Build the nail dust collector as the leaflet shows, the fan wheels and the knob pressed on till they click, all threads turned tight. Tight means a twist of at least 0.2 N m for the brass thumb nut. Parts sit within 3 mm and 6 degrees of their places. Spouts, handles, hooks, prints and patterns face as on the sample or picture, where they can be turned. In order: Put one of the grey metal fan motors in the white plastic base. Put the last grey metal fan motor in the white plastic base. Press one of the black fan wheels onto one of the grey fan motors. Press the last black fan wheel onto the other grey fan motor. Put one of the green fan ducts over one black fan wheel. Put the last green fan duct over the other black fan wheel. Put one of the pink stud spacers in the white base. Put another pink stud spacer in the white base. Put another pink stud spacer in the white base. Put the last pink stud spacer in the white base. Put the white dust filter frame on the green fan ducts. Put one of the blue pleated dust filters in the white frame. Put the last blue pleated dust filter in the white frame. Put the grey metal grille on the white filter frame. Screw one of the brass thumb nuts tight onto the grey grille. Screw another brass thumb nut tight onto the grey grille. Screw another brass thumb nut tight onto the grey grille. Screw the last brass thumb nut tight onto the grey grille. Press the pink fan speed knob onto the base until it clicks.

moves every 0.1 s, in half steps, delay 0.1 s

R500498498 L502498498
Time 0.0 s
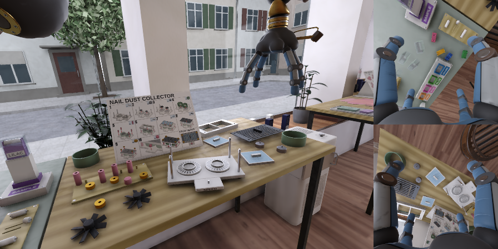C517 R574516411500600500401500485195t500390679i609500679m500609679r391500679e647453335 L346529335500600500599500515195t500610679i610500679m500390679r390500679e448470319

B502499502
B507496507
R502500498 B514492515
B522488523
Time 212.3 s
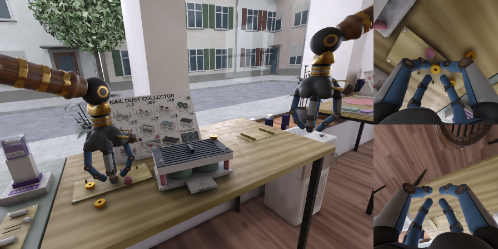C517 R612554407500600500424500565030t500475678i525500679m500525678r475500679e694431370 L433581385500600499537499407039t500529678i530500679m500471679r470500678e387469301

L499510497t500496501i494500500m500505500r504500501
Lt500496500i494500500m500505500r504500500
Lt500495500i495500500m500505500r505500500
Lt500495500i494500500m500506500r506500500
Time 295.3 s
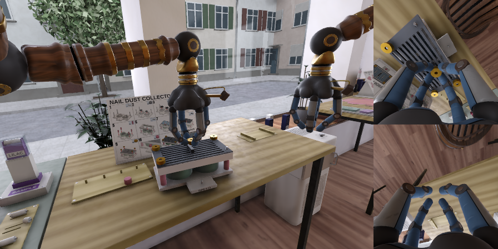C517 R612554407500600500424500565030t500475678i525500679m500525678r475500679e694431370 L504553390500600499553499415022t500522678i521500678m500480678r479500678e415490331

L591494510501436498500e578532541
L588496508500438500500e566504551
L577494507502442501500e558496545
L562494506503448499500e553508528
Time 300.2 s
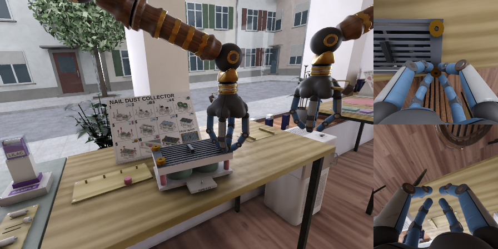C517 R612554407500600500424500565030t500475678i525500679m500525678r475500679e694431370 L532562393500600500553500585023t500521678i521499678m500479679r478499678e442444369

L499500497501544498500t500501500i501500500m500499500r499500500
L499500497501468498500t500502499i502500499m500498499r498499499
L499500497500420500500i502500499m500498499r498500499e497522496
L499500497500404500500t500506500i506500500m500493500r494500500
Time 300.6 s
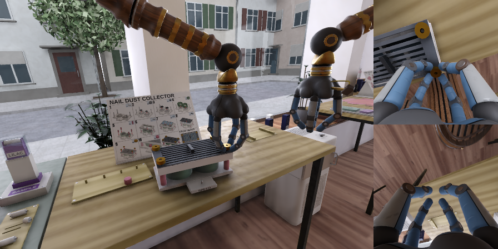C517 R612554407500600500424500565030t500475678i525500679m500525678r475500679e694431370 L532562393500600500561500579027t500524678i523499678m500477679r476499678e442443369

L499498497500402500500t500506501i506501501m500492500r493501501e496524496
L499498497500402500500t500504501m500494500r495501501
L502498496502402501500m500498500r498501500e498528495
L500498496502402501500
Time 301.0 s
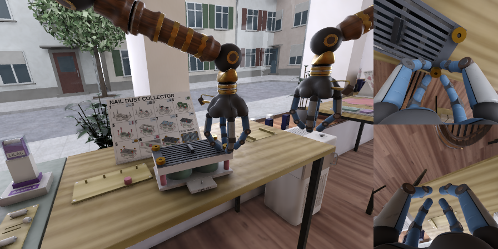C517 R612554407500600500424500565030t500475678i525500679m500525678r475500679e694431370 L531562393500600500491500600040t500530678i529500679m500470678r470500679e440448367

L499498497500402500500e493526492
L499500497500404500500
L498498499500404500500
L499500497500402500500e496536489
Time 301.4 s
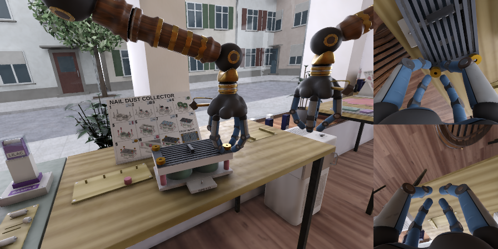C517 R612554407500600500424500565030t500475678i525500679m500525678r475500679e694431370 L532562393500600500426500568040t500530679i529500679m500470679r470500678e438454365

L501500498500402500500
L500500496500402500500e498532490
L499498497500402500500
L499498497500404500500e499534488
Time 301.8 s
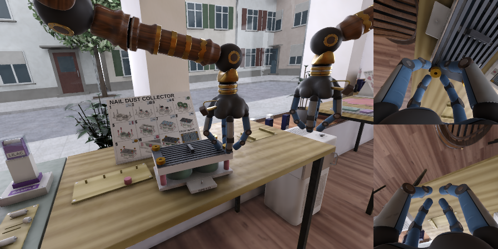C517 R612554407500600500424500565030t500475678i525500679m500525678r475500679e694431370 L532562393500600500400500499040t500530679i529500679m500470679r470500678e437462362

L499500497500404500500
L499500497502402501500
L499500497502402501500e501538485
L500498496500402500500
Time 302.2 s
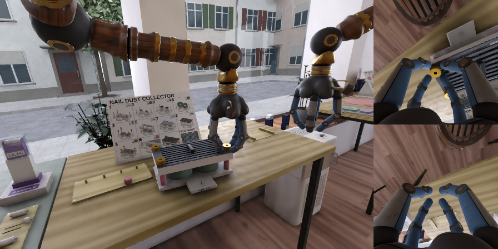C517 R612554407500600500424500565030t500475678i525500679m500525678r475500679e694431370 L532563393500600500427500432040t500530679i529500679m500470679r470500678e436471359

L501498498500400500500e504542482
L499500497500400500500
L499500497500400500500e506546479
L499500497500398500500
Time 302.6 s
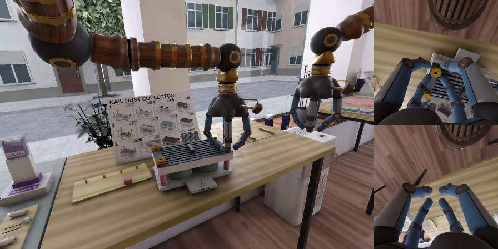C517 R612554407500600500424500565030t500475678i525500679m500525678r475500679e694431370 L532562393500600499494499400040t500530679i529500679m500470679r470500678e436480354

L500498496502398501500e510548476
L500498496502398501500
L499498497502398501500t500496500i495500500m500504500r504500500e515548474
L499500497500396500500
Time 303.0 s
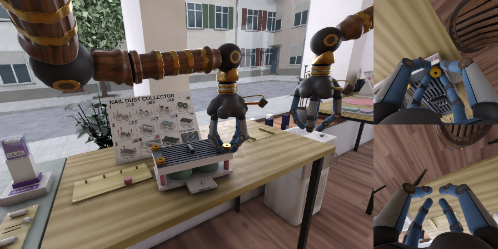C517 R612554407500600500424500565030t500475678i525500679m500525678r475500679e694431370 L532562393500600499566499425040t500529679i529500679m500470679r470500678e437491348

L499500497500408500500t500496500i495500500m500504500r504500500e519544476
L499500497502448501500t500496500i495500500m500505500r504500500
L499498497502484501500t500496500i495500500r504500500
Lt500496500i495500500m500505500r504500500
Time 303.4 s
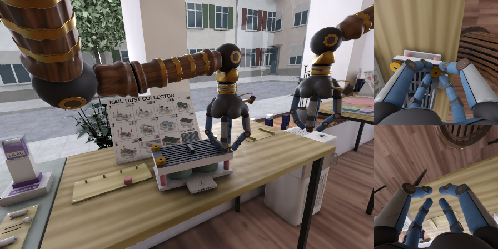C517 R612554407500600500424500565030t500475678i525500679m500525678r475500679e694431370 L532562394500600500595500469029t500524679i523500679m500475679r475500679e440500343

Lt500501500i499500499m500505500r505500500
L499500497500514500500t500501500m500505500r505500500
L499500497500554500500t500496498i494500497m500504498r504500498
L501500498500592500500t500492497i488500495m500509495r508500495e486450533
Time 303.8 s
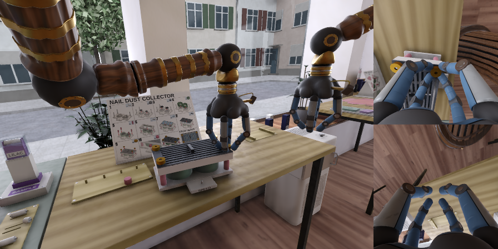C517 R612554407500600500424500565030t500475678i525500679m500525678r475500679e694431370 L531562393500600500592500460026t500524679i523500679m500479680r478501680e440499343

L501500498500604500500t500490496i484500493m500512493r511499493
L499498497500602500500t500490495i483500492m500514492r514499492e488444532
L499498497500602500500t500489494i483500491m500515491r515499491
L499498497500602500500m500516491r515500492e495448529
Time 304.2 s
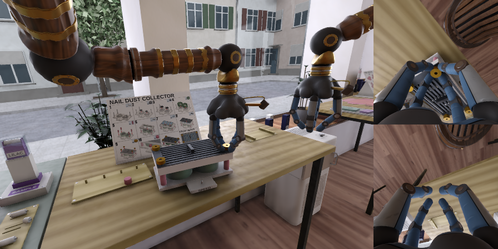C517 R612554407500600500424500565030t500475678i525500679m500525678r475500679e694431370 L532563394500600500547500412023t500522679i521499679m500479679r479500678e437488350

L499498497498602499500t500490495i483501491
L499498497498602499500e498452526
L499496497500602500500
L499498497500600500500e502454523
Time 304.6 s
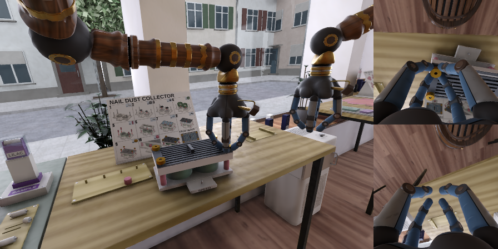C517 R612554407500600500424500565030t500475678i525500679m500525678r475500679e694431370 L532563394500600500462500407022t500521678i521500679m500479678r479500678e436478356

L499498497500598500500
L497496496500598500500e506460519
L497498496500598500500
L499498497500596500500e508456520
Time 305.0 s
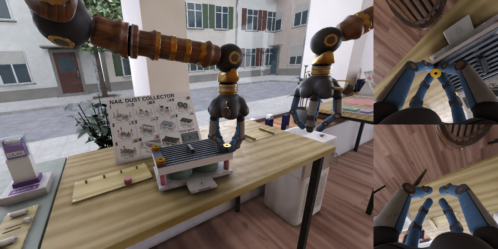C517 R612554407500600500424500565030t500475678i525500679m500525678r475500679e694431370 L532563393500600500409500458022t500521678i521499679m500479678r479500678e436468360

L499498497500596500500
L499496497500598500500
L498498499500598500500e509468513
L499498497500598500500
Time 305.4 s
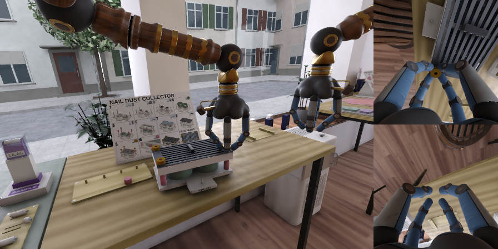C517 R612554407500600500424500565030t500475678i525500679m500525678r475500679e694431370 L532563393499600500405500531022t500521678i521499679m500479678r479500678e437460363

L499498497500598500500e511464514
L499498497501598498500
L499498497501598498500i482500491m501515492r514499493e511472510
L498498499500598500500
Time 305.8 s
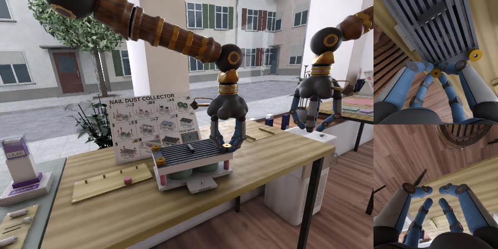C517 R612554407500600500424500565030t500475678i525500679m500525678r475500679e694431370 L532563393500600500443500582022t500521678i520499679m500479678r479500678e439453366

L499498497500598500500e513472511
L499498497501596498500
L499498497501596498500e513476509
L499498497500598500500t500494497i489501495m501509495r509499496
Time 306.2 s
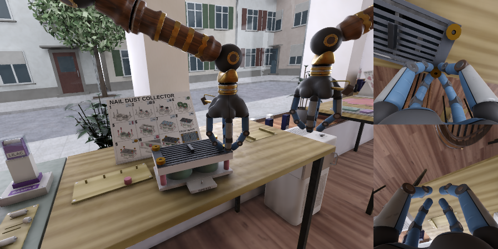C517 R612554407500600500424500565030t500475678i525500679m500525678r475500679e694431370 L532563393500600500522500598022t500521678i520498679m499479679r478500678e441447368

L499498497500596500500t500499499i498500499m500502499r502500499e512476508
L499498497501588498500t500501500i501500500m500499500r499500500
L499498497501530498500t500501500i502500500m500499500r499500500
L499498497500456500500t500502500i502501500m501498500r498499500e501514498
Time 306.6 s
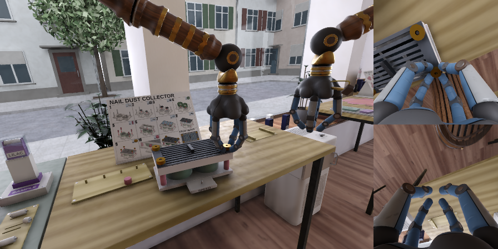C517 R612554407500600500424500565030t500475678i525500679m500525678r475500679e694431370 L532563394500600500577500564026t500523679i522498679m499477679r477501679e443441369

L499500497500414500500t500502500i502501500m501498500e499520497
L499500497500404500500t500506500i508501500m500494500r494500500
L500500496500402500500i507501500m500494500e492526494
L499498497500402500500i507500500
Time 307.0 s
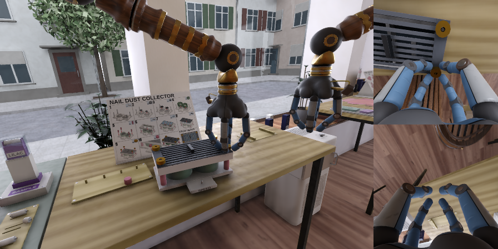C517 R612554407500600500424500565030t500475678i525500679m500525678r475500679e694431370 L532563393500600500525500597034t500527679i526499679m500474679r473500679e442445368

L499498497500402500500i503500500e496528494
L500500496500402500500i501500500
L501498498502402501500e495526493
L499500497502404501500
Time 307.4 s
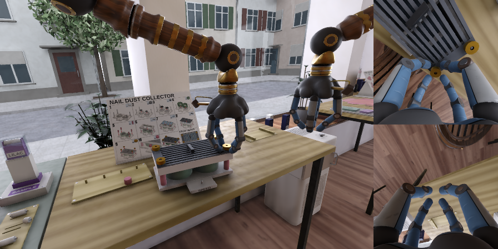C517 R612554407500600500424500565030t500475678i525500679m500525678r475500679e694431370 L532563393500600500452500588039t500529679i530500679m500470679r470500679e440451366

L499498497500404500500e495532491
L500500496500402500500
L499498497500402500500e496532489
L499500497500402500500
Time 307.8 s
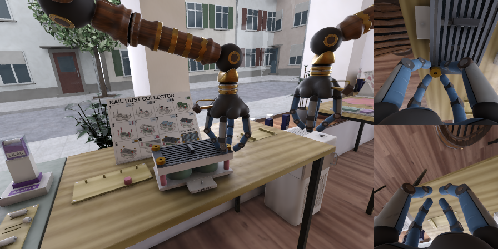C517 R612554407500600500424500565030t500475678i525500679m500525678r475500679e694431370 L532563393500600500405500532039t500529679i530500679m500470679r470500679e438458364

L498500499500402500500
L499500497500404500500e497536487
L500498496500404500500
L499498497502402501500e500536487
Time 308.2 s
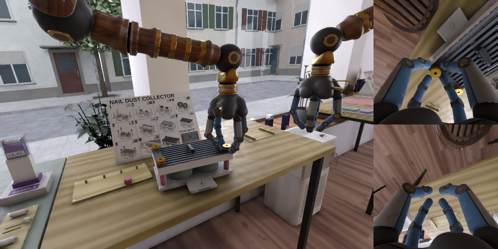C517 R612554407500600500424500565030t500475678i525500679m500525678r475500679e694431370 L532563394500600499408500460039t500529679i530500679m500470679r471500679e436466361

L499500497500402500500
L499500497500402500500e502542483
L499500497500400500500
L499498497500400500500e505544480
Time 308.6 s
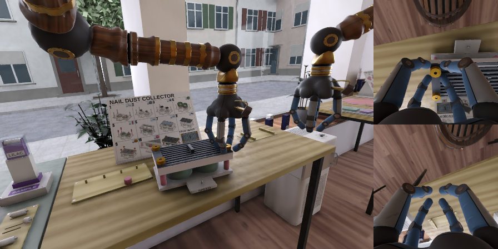C517 R612554407500600500424500565030t500475678i525500679m500525678r475500679e694431370 L532563393500600499460499408040t500529679i530500679m501470679r471500679e435475357

L497500496502398501500
L496500498502398501500e509546478
L500500496500398500500
L499500497500398500500i499500500m500501500r501500500e514548476
